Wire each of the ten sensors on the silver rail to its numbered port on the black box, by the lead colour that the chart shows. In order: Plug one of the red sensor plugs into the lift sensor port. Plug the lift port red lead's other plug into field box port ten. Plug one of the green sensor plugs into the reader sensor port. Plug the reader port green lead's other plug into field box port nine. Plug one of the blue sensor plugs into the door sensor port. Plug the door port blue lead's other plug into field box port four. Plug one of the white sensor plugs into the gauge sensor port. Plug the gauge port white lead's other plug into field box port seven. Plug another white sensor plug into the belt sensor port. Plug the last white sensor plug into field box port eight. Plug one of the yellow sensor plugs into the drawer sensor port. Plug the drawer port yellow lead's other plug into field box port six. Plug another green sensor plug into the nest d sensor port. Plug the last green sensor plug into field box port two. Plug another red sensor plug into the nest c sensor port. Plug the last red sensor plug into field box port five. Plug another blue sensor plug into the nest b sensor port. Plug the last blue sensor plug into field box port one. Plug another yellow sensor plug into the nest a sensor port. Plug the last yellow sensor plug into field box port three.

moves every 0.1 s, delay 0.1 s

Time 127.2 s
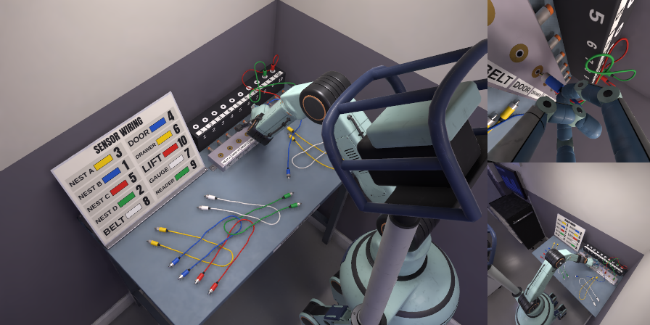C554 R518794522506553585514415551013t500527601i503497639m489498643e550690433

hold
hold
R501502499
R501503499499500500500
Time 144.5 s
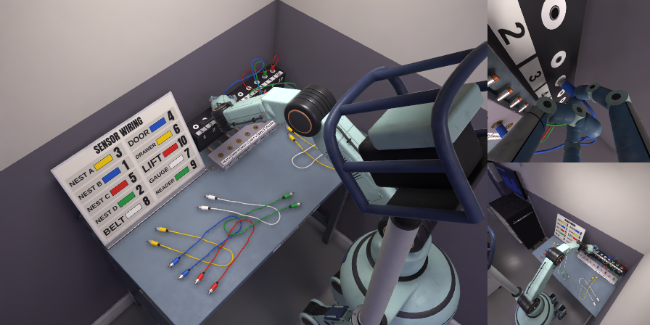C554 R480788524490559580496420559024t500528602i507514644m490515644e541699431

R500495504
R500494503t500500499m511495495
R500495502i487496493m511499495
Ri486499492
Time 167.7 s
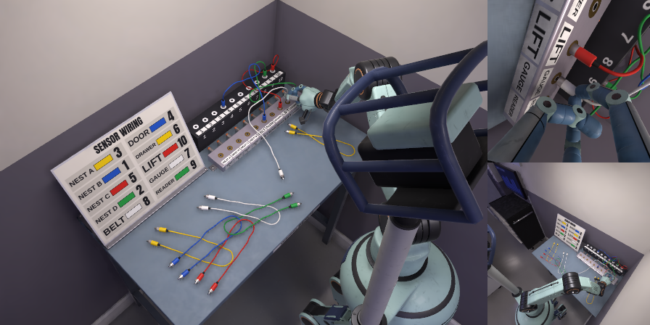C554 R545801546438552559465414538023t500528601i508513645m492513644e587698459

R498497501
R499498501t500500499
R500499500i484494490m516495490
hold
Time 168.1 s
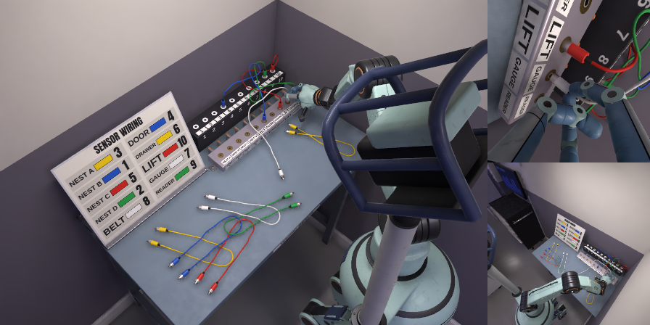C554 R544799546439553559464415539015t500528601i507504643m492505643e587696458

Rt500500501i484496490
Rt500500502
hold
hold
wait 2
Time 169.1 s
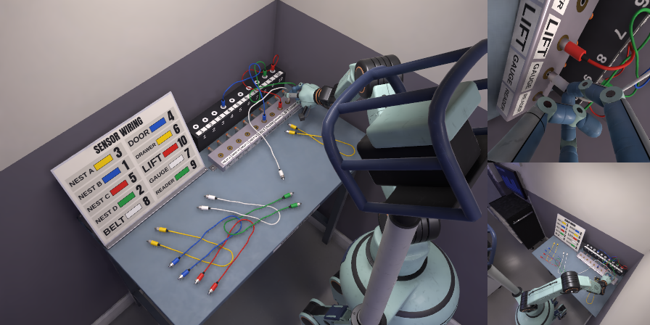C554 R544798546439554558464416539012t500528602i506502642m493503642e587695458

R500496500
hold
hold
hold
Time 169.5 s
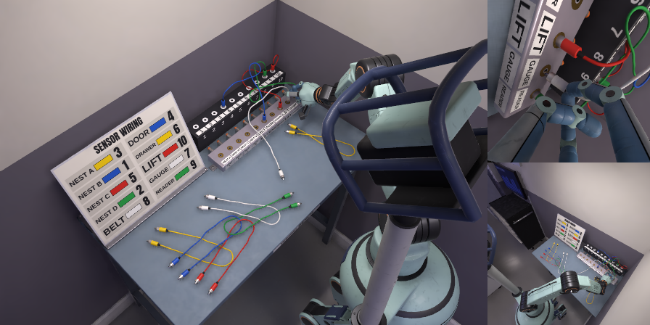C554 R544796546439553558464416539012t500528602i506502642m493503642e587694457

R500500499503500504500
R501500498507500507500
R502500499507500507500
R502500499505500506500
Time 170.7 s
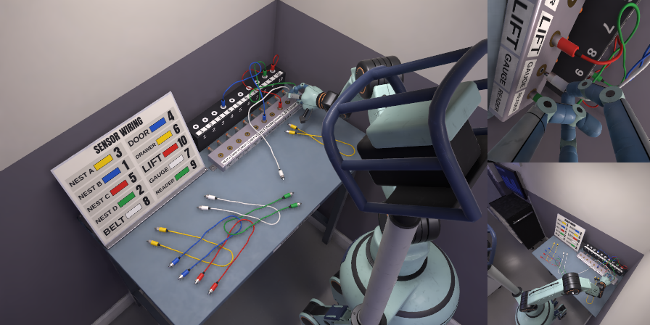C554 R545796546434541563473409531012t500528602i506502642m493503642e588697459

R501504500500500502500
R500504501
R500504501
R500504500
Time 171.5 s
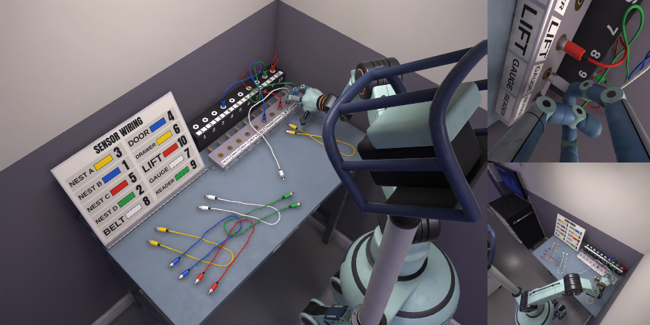C554 R545798546433539563475408531014t500528602i507504643m493505642e589699461

R500509500i485494490m514495491
R500509500t500500498
R501510500m514492490
R501511500
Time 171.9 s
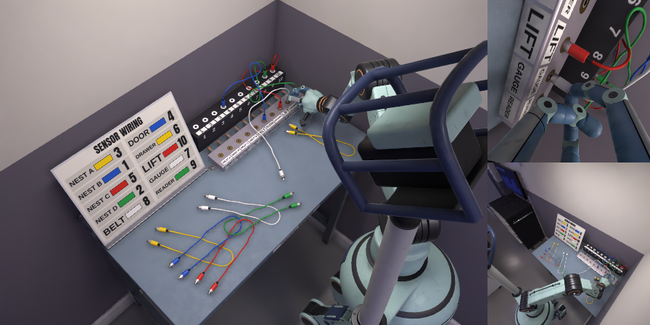C554 R545800545433539563475408530016t500528602i507507643m493508643e589701461

R500512500
R500510500
R500512500
R500513500
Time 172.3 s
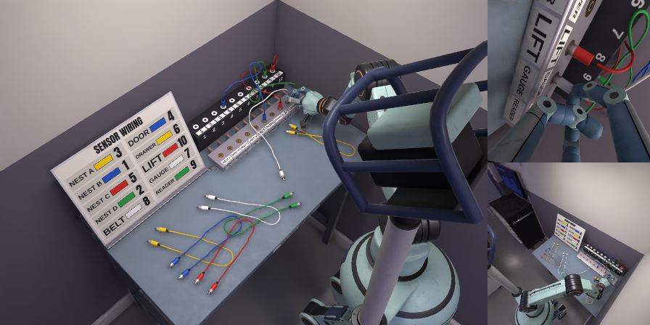C554 R546801545433538563475408530019t500528600i507509644m493510643e589702462

R500514500
hold
R500512501
hold
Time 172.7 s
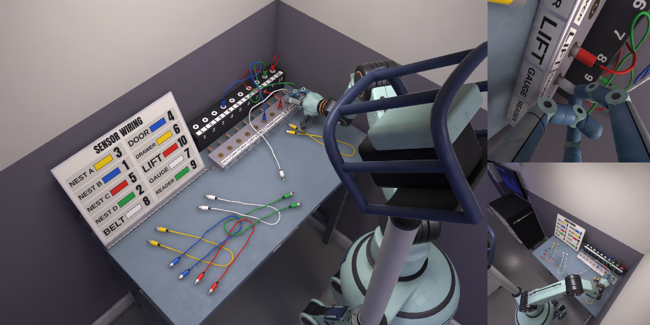C554 R546802545433538563476407529023t500528601i507513644m494514643e589703463

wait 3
R499507502
R498503502
R498498502
R498495502
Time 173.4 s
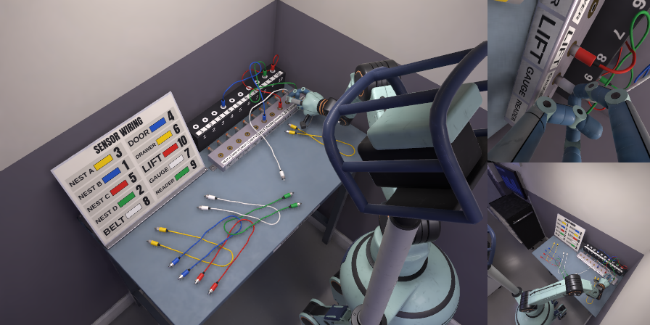C554 R546801545433538563475408530020t500528600i507510644m494512643e589702462

R499495502
R499496501t500500502i485494490m514494490
Rt500499500i484497491
Rt500500499m515498491
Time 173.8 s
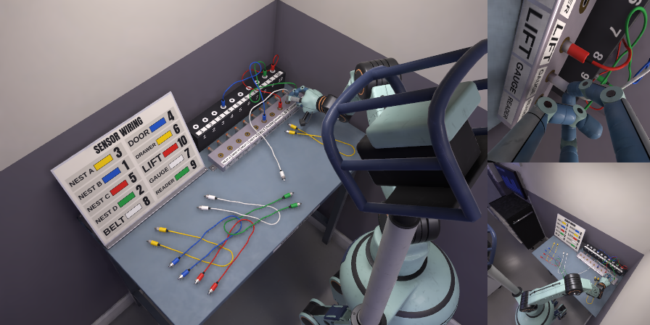C554 R545799546433540563475408531012t500528601i507502642m493503642e589700461

R501499500i485499491
hold
Ri485500491
hold
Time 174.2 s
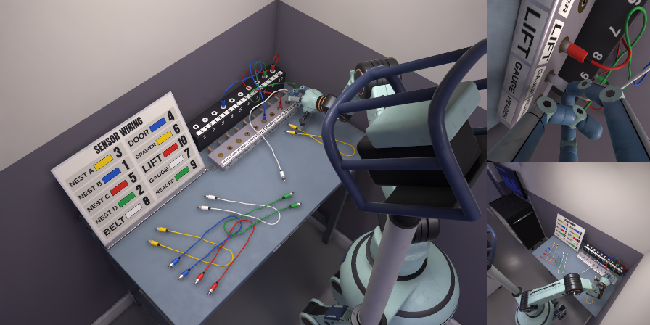C554 R545799546433540563474408531012t500528600i507501642m493503642e589700461

hold
Rt500500502i509505500m491505500
Ri508505499m492505499
Rt500500502
Rt500500499i509505502m491505502
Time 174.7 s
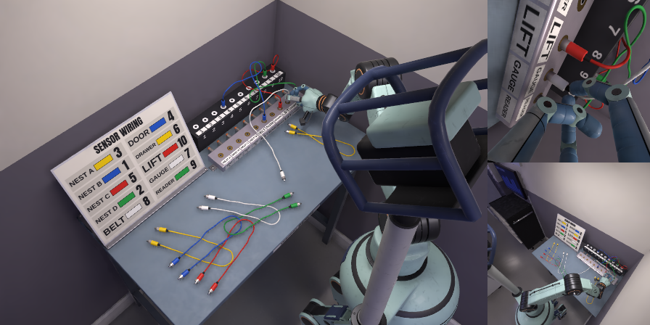C554 R545799546433540563475408531018t500528601i510504641m490505641e589700461

Ri504503504m496502504
Ri500502504m501500504
hold
Ri498500501m502499502
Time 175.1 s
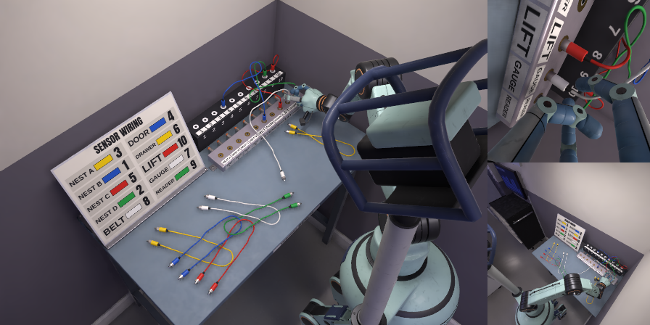C554 R545799546433540563475408531028t500528600i517509645m484509645e589700461

Rt500500501i499500501
hold
Rt500500502
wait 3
R508495492
R516490483498501499500
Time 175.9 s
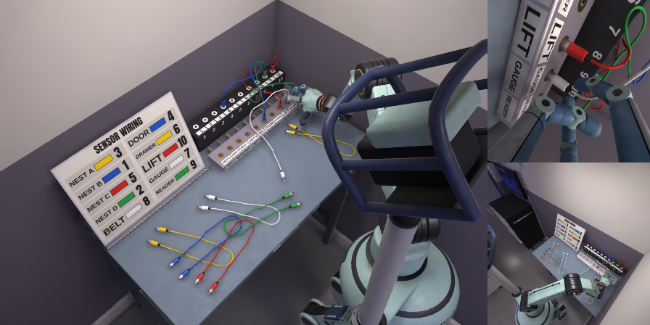C554 R545799546433540563475408531026t500528603i515509646m485508646e589700461

R519485475492502496500
R516483470485502492500
R508485468480503488500
R499489469477504487500
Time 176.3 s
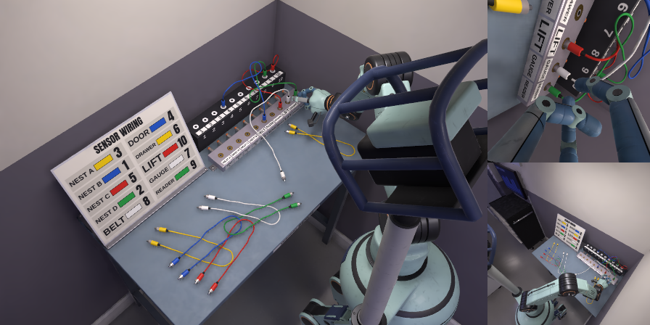C554 R553794536438551559470414542026t500528603i515509646m485508646e591688453

R494492472478504487500
R492494475479504488500
R490495477480504489500
R488496478482504489500
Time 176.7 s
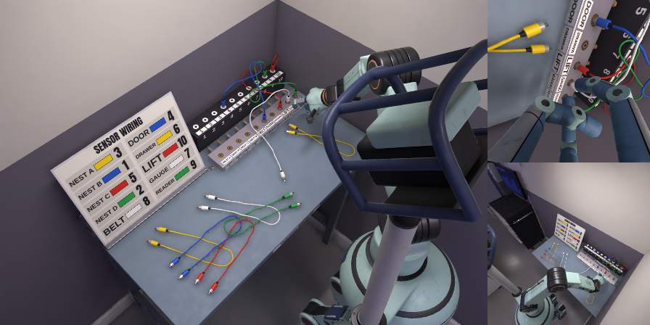C554 R551791523452577542460438568026t500528603i515509646m485508646e588675441

R487498478482504488500
R485499476479504487500
R484500474477504487500
R483501473476505486500
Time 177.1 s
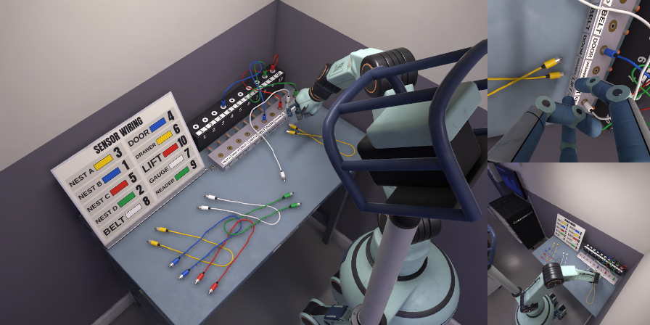C554 R546790512469593521456467583026t500528603i515509646m485508646e582673436

R482502472476505485500
R481504472476505485500
R481506472476505486500
R481508472476505486500
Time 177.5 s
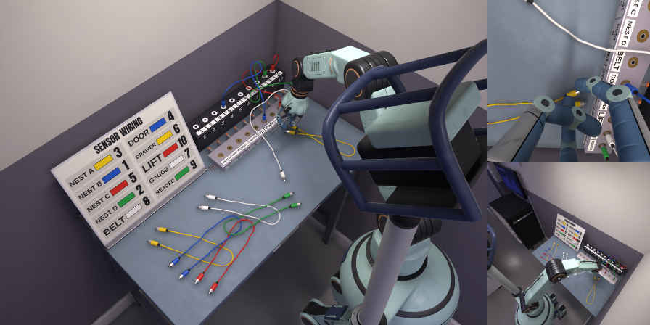C554 R539791499489599489460506592026t500528603i515509646m485508646e574679440

R482510472477505487500
R485514471477505487500
R488518471477504487500
R492521474480504490500
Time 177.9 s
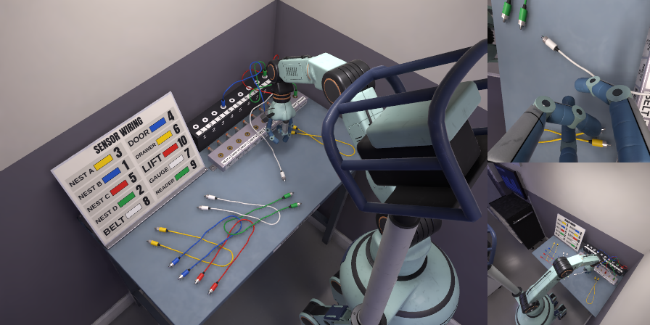C554 R533795485507590456473544586026t500528603i515509646m485508646e564694447

R498521479486503493500
R501518484492501496500
R502513489
R501507494
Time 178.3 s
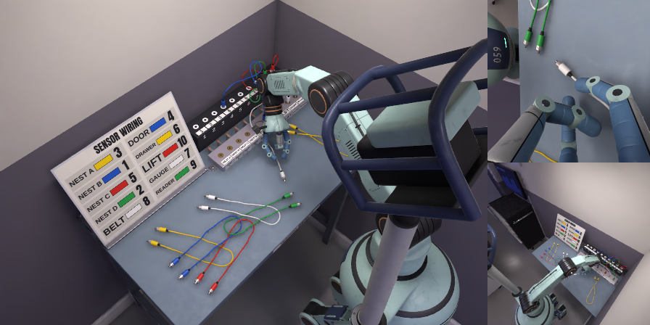C554 R531803475515577437482564574026t500528603i515509646m485508646e559706452

hold
hold
R502503497500501500500
R503506494
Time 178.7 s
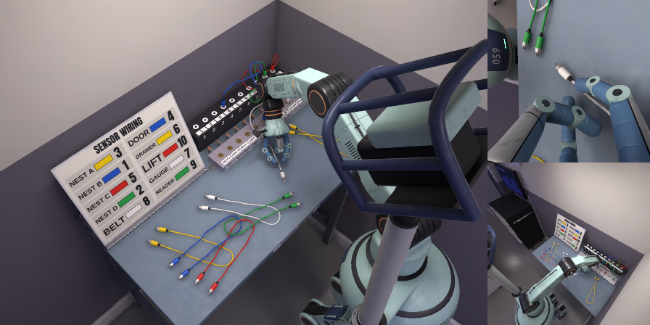C554 R532805473515576437482565574026t500528603i515509646m485508646e558706452

R503508493
R502508492501500500500
R502509492
R502509493
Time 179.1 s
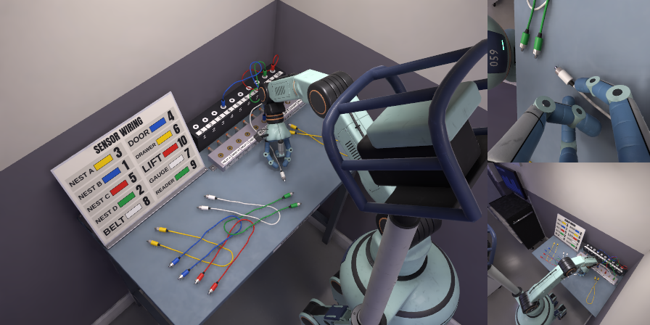C554 R533808470515577437483564575026t500528603i515509646m485508646e558705452

R501508495
R500507497
R500507499
R500507500m500501501
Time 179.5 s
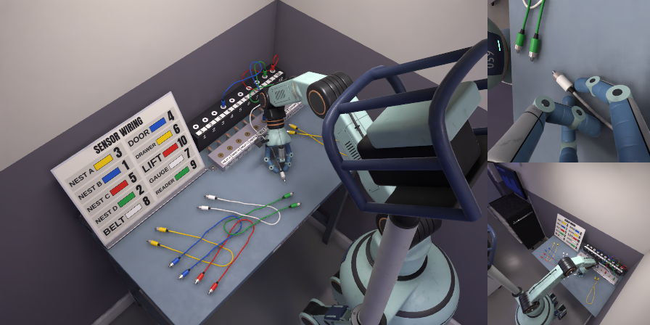C554 R533811468515577438483564575026t500528603i515509646m485508646e558706452

Ri501504502m500504502
Ri502509504m499508504
R501504498i503513505m499513505
Ri504517505m498517505
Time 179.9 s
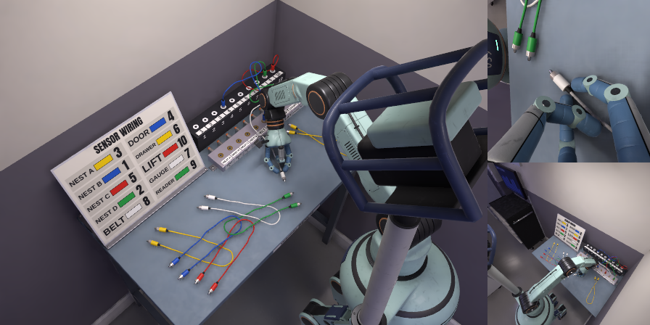C554 R533813468515577438483564575022t500528603i514504645m486504645e558707452

Ri505520504m497520504
Rt500500499i506521504m494521503
Rt500500498i487501497m514500495
Ri481494490m518495490
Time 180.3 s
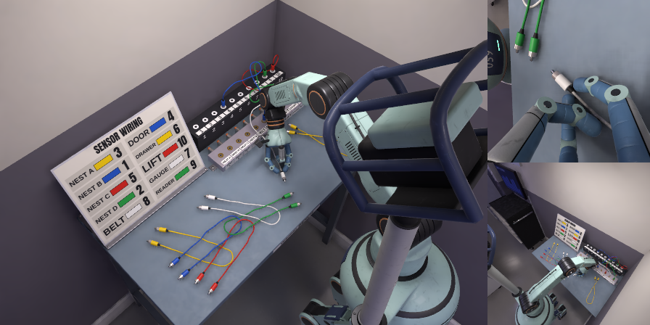C554 R533812468515577438483564575024t500528602i514508647m487507647e558706452

Rm517495491
Rt500500501i490500495m508499496
Ri491502497m508502497
hold
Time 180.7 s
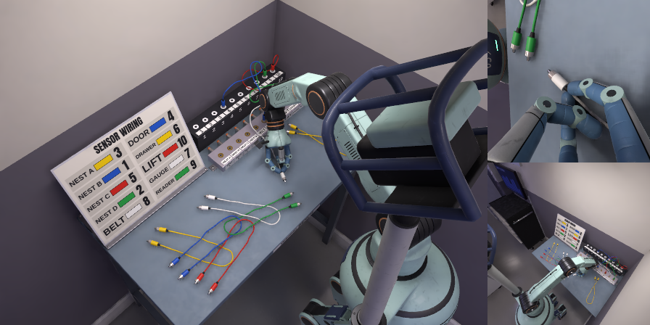C554 R533813468515577438483564575013t500528601i508502643m493503643e558707452

Rt500500501m507501497
hold
hold
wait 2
Rt500500498i508505499m492505499
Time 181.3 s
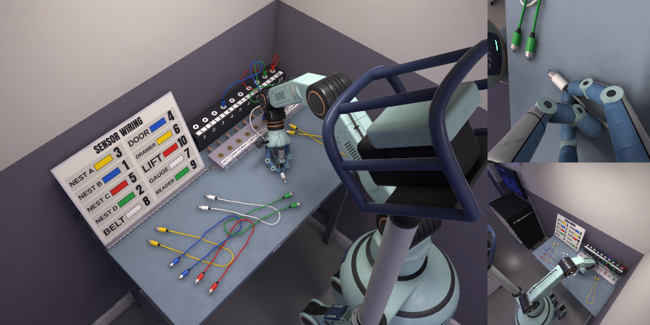C554 R533813468514577438483564575014t500528603i508503643m493503643e558707452

Rt500500499
Rm492505499
Rt500500501i508505498m492505498
Ri507506498m492506499
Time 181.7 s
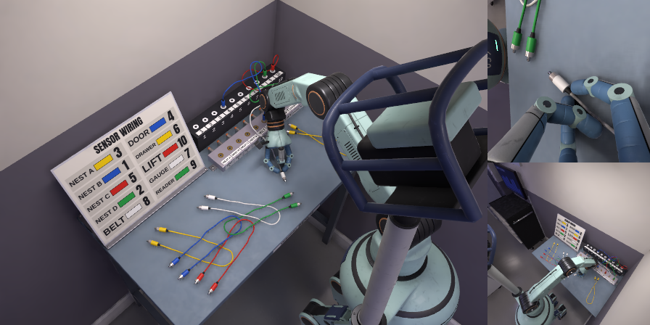C554 R533813468515577438483564575021t500528601i513505641m487506640e558707452

Ri507507499m491508501
Ri511509502m486511505
hold
Rt500499498i506503505m493505505
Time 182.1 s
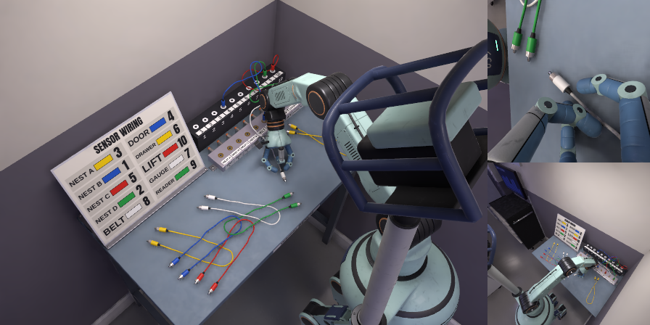C554 R533813468515577438483564575032t500528602i520509638m480509639e558707452

Ri502502504m494506505
Rt500500499i500501504m495507505
Ri500503504m494510505
R500503500i501506504m493514505
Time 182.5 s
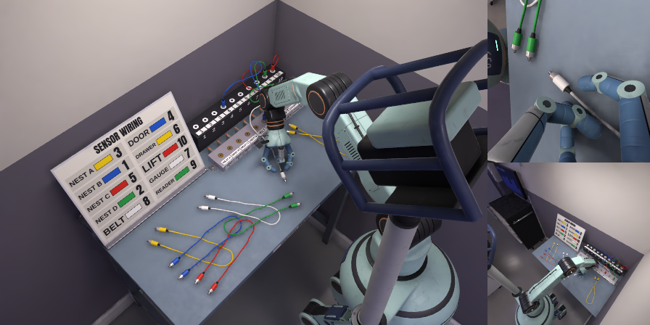C554 R533813468514577438483564575033t500528601i521509641m479509641e558706452

R500498503t500500501i504509504m492517504
R499493506
R498490510i504501499m497502501
R498489512t500500501m499495500
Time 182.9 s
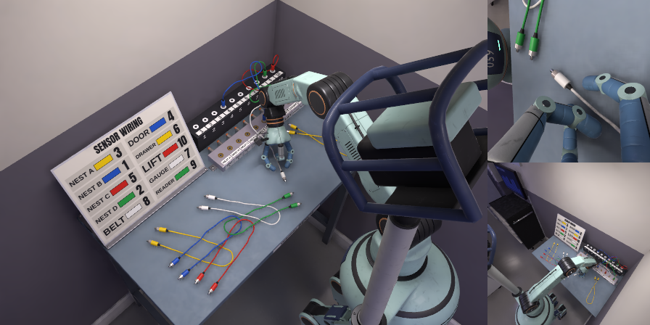C554 R533810470515577438483564575043t500528602i524516645m474520644e558706452

R499490510i500497499m502490500
R499494506i499500502m503496501
Ri498501503m503500502
hold
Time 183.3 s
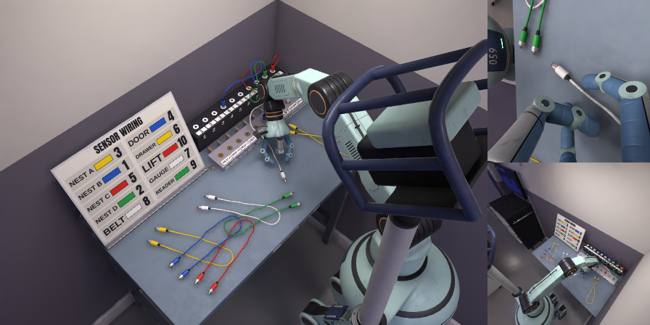C554 R532807473515577438483564575040t500528602i525513644m475512644e559707452

R500500500
R500499501i499500501m501500501
R500498501i500500501
R500498501
